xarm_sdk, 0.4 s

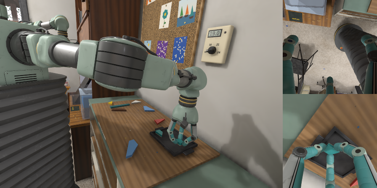R 220 -700 65, 1 0 -100, 43 90 0, 21, tips 0 -18 146, 16 9 146, -16 10 147. L 417 176 296, 0 0 -100, 0 -100 0, 142, tips 0 82 147, 71 -41 147, -71 -41 147. Base. Camera -256 -720 374, 88 37 -29, 41 -91 8
right.set_servo_cartesian([219.6, -700.4, 64.5, -180.0, 0.3, 154.4])
right.set_gripper_position(124)
right.move_thumb(0.0, -17.9, 146.4)
right.move_index(16.0, 9.4, 146.5)
right.move_middle(-15.7, 10.1, 147.0)
left.set_servo_cartesian([416.8, 175.6, 295.6, -179.9, 0.1, 0.0])
left.set_gripper_position(850)
left.move_thumb(0.0, 82.0, 146.6)
left.move_index(71.1, -41.0, 146.5)
left.move_middle(-71.1, -41.0, 146.5)
base.move(0.0, 0.0, 0.0)

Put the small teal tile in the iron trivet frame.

right.set_servo_cartesian([218.1, -700.9, 47.2, -179.8, -0.2, 155.3])
right.set_gripper_position(33)
right.move_thumb(0.0, -14.9, 145.5)
right.move_index(13.0, 8.4, 145.5)
right.move_middle(-10.7, 6.1, 145.0)
left.set_servo_cartesian([416.8, 175.6, 295.6, -180.0, 0.1, 0.0])
base.move(0.1, 0.1, 0.0)
